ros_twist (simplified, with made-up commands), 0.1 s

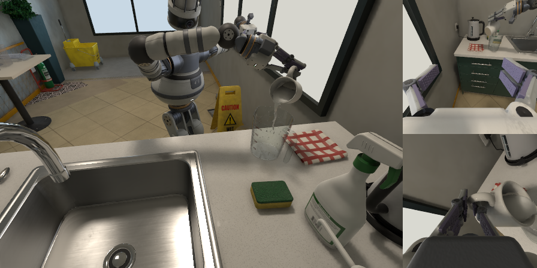R 600 -172 1171, 83 41 -39, 3 -71 -70, 10. L 299 244 1151, 78 -58 -24, -60 -80 0, 120. Camera 728 -826 1376, -48 64 -60, 80 59 -1

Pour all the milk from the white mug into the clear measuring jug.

right_twist: {linear: {x: 0.002, y: -0.031, z: 0.020}, angular: {x: 0.40, y: -0.02, z: 0.01}}
right_gripper: {position: 0.000}
left_twist: {linear: {x: 0.000, y: 0.000, z: 0.000}, angular: {x: 0.00, y: 0.00, z: 0.00}}
left_gripper: {position: 0.120}
